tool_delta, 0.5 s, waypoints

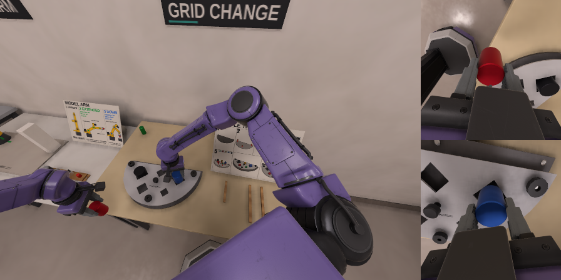R -166 640 335, 0 100 0, 98 0 18, 47. L -442 579 166, 0 100 0, -12 0 99, 41. Base. Camera 734, 0 75 66, 100 0 0

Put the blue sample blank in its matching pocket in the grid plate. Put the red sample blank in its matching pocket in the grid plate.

R499500530500500500490 L500499499500500500460 B500500500
